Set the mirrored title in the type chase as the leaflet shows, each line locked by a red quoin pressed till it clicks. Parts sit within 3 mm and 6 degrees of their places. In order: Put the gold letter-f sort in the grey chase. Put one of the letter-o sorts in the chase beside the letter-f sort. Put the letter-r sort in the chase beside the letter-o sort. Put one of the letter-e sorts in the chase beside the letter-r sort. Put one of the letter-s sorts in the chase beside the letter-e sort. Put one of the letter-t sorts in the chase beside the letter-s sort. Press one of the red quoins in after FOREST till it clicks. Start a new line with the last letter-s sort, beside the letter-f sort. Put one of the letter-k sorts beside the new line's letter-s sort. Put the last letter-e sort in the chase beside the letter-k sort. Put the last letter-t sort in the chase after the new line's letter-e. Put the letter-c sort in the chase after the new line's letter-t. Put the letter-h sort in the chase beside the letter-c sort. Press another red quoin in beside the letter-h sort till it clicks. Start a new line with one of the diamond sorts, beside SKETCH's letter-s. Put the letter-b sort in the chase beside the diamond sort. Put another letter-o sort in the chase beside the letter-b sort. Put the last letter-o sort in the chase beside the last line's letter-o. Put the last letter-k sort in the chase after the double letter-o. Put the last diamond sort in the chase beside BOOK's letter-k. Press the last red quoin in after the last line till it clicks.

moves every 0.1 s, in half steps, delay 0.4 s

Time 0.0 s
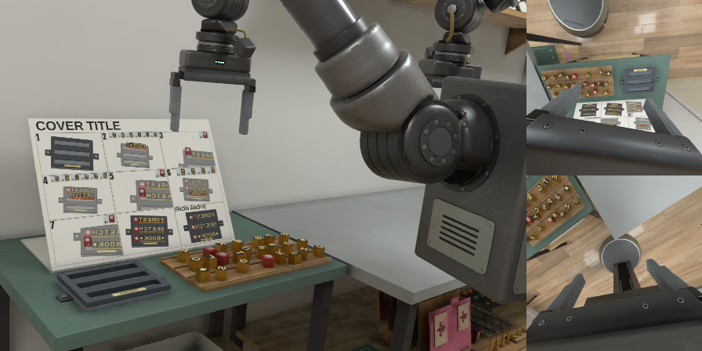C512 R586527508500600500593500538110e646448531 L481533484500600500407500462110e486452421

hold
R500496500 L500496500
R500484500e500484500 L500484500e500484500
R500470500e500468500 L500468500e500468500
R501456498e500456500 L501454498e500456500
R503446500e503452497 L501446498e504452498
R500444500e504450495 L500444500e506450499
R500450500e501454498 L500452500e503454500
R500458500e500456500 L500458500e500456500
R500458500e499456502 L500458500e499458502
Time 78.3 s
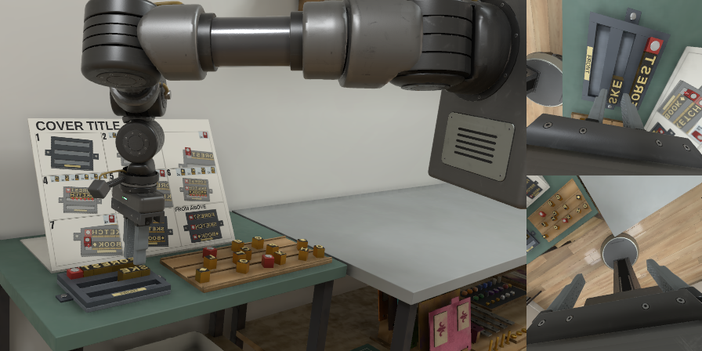C512 R586497508500600500593500538110e646418532 L454594488500600500436500577026e456500433

L594500568e527494593
L591500568500502500500e533494595
L585502563e536502588
L576504553e534498572
L553508539e529494558
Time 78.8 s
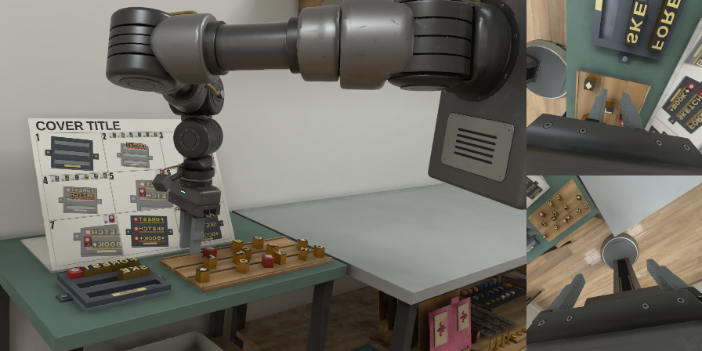C512 R586497508500600500593500538110e646418531 L477594505500600500437500578026e460502453

L532510524e521496538
L515508510
hold
L500500500
hold
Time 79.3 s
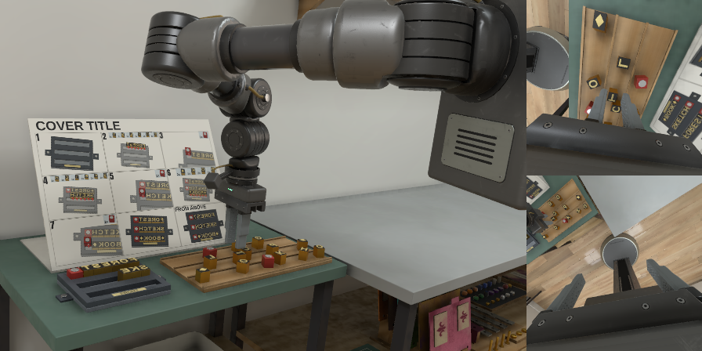C512 R586497509500600500593500538110e646418531 L496594519500600500438500578026e468501473

hold
L500516500500502500500
L498530499500504500500
L500532497
L500520500
L500510500
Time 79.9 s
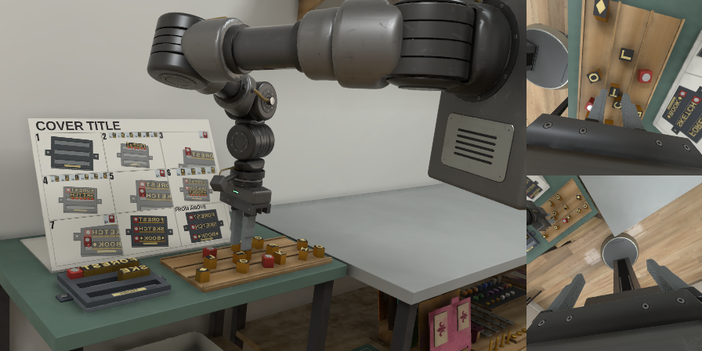C512 R586497508500600500593500538110e646418531 L498596521500600500438500578026e469501475

hold
hold
hold
L500500500500500500474
hold
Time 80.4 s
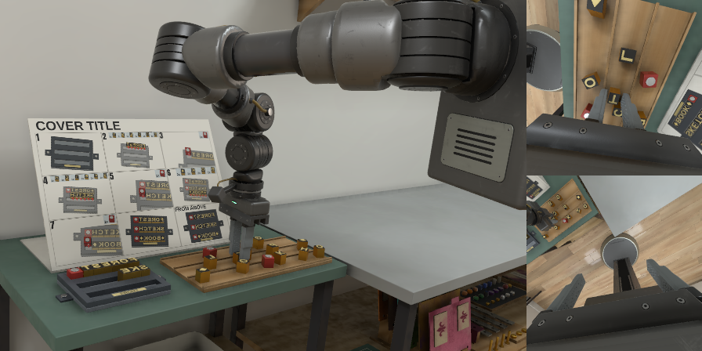C512 R586497508500600500593500538110e646418531 L498602521500600500439500579026e470505476

hold
hold
L502496501
L502486501
L502474501
L501464498
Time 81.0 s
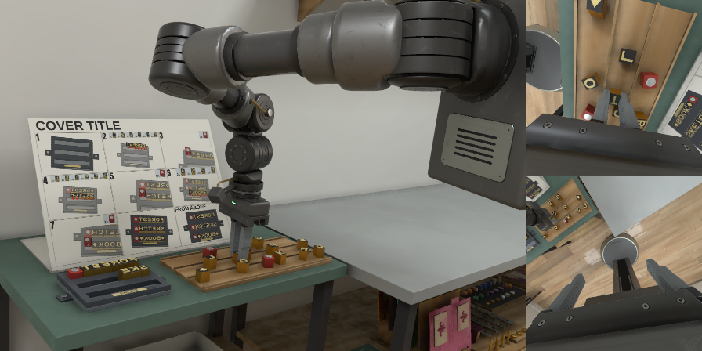C512 R586497508500600500593500538110e646418531 L498602521500600500439500579017e470505476

L498458496500498500500
L486464488500488500500
L468474476500474500500
L436484455500448500500
L412490434500428500500e457488407
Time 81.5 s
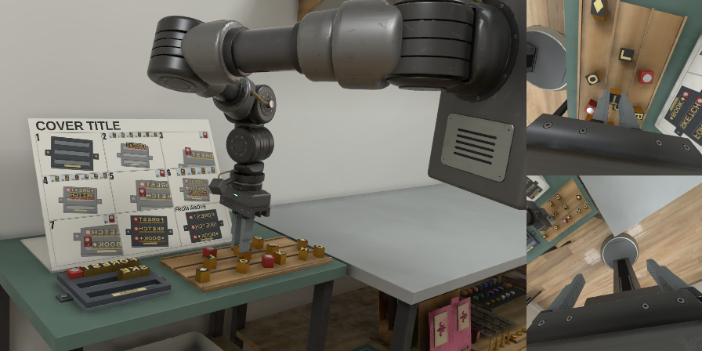C512 R586497508500600500593500538110e646418531 L498597521500600500439500579017e469503475

L398496423498416499500e459492399
L395498420500414500500e465490395
L396500421500416500500
L399498424500416500500
L398498423500414500500
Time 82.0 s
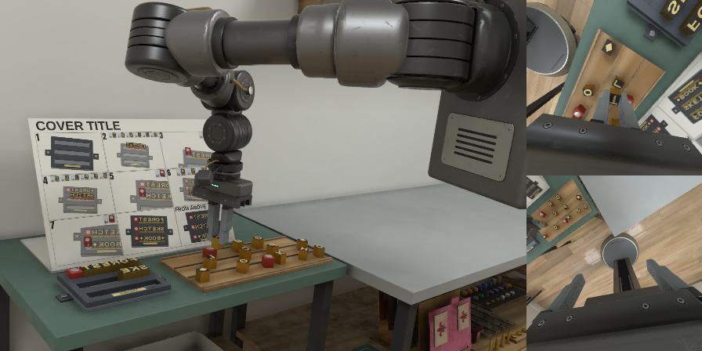C512 R586497509500600500593500538110e646418532 L484591511500600500413500549017e463499463

L399500424499416502500
L405502429499424502500
L419506441500434500500
L444512458502452501500
L463520472499470502500
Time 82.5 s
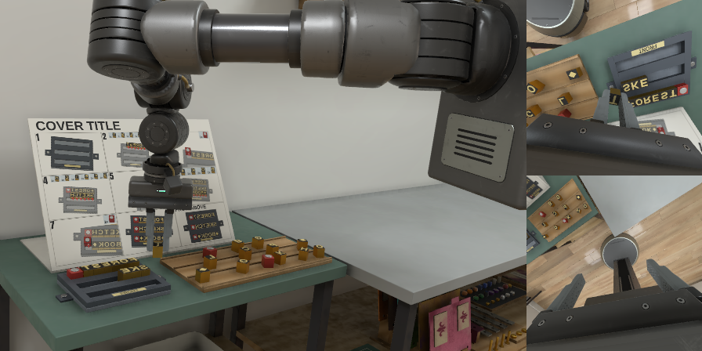C512 R586497508500600500593500538110e646418532 L458591491500600500403500476017e457498438

L483528489499486502500
L494532498
L503530500
L503524500
L503518500
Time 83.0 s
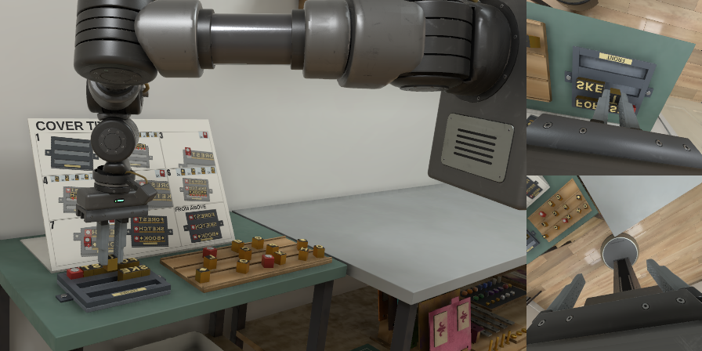C512 R586497508500600500593500538110e646418532 L443594480500600500422500437017e456499427

L502514501
L502508501
hold
hold
L500500500500500500510
